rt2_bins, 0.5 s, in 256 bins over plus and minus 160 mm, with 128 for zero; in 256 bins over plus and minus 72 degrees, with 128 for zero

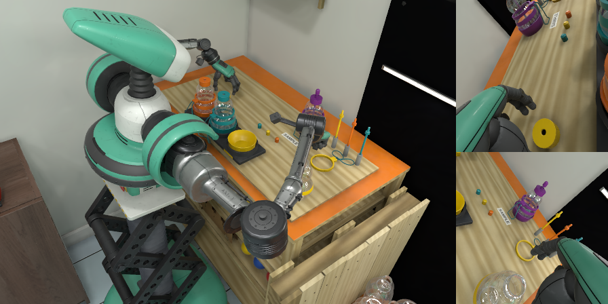R 421 -283 1065, 2 1 -100, 87 49 2, 96, tips 15 -9 124, 23 103 125, 6 104 125, -10 40 66, -21 39 60. L 548 336 924, 0 0 -100, -63 77 0, 68, tips 15 -5 125, 24 -88 126, 6 -88 126, -10 -40 66, -21 -39 60. Base. Camera -295 -858 1848, 44 61 -66, 82 -57 2

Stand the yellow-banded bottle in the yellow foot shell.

0 126 129 105 127 129 129 51 127 134 128 128 121 128 128 122 128 128 128 128 128 128 128 128 128 128 128 128 128 73 128 128 128 128 128 128 128 128 128 128 128 128 128 128 128 128 128 128
